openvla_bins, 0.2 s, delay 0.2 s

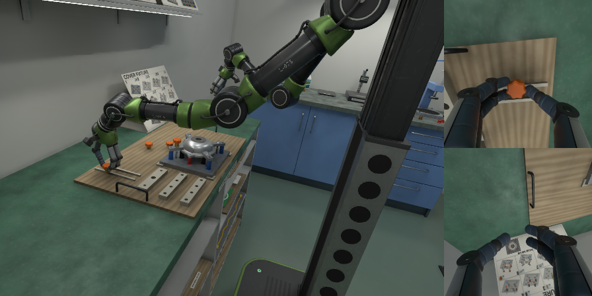R -34 -299 1500, -51 79 34, -34 18 -92, 24, tips 0 -21 145, 12 20 147, -12 20 147. L -400 58 977, -13 90 42, -88 -30 38, 24, tips 0 20 144, 12 -21 146, -12 -21 146. Base. Camera 560, 12 -90 -41

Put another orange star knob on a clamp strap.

128 128 128 128 128 128 49 128 128 128 128 128 128 128 128 128 167 115 135 127 139 134 18 128 125 127 128 130 127 128 131 126 128 128 128
